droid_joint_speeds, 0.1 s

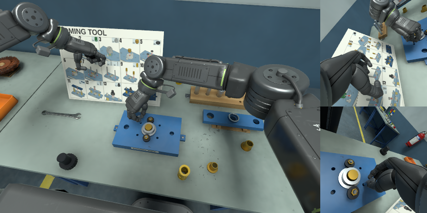R joints 84 1 -99 73 123 -65 -75, 413 139 73, 0 0 -100, -72 70 0, 5, tips 13 30 104, 20 47 105, 5 48 105, -9 36 48, -18 35 44. L joints 98 72 -95 94 116 -62 -41, 516 321 191, 0 0 -100, -53 85 0, 26, tips 13 -13 91, 13 -66 92, 6 -37 63, -9 -34 56, -18 -33 50. Torso joints 715. Base. Head 9 53. Camera 127 15 547, 59 10 -80, 16 -99 0

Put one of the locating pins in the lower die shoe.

[-0.06, 0.00, -0.02, -0.04, -0.03, 0.01, -0.05, 1.00, 0.000, 0.000, 0.000, 0.000, 0.000, 0.000, 0.000, 0.000, 0.000, 0.000, 0.000, 0.000, 0.000, 0.000, 0.000, 0.00, 0.00, 0.00, 0.00, 0.00, 0.00, 0.00, 0.68, 0.000, 0.000, 0.000, 0.000, 0.000, 0.000, 0.000, 0.000, 0.000, 0.000, 0.000, 0.000, 0.000, 0.000, 0.000, 0.000, 0.000, 0.000, 0.00, 0.00, 0.00]
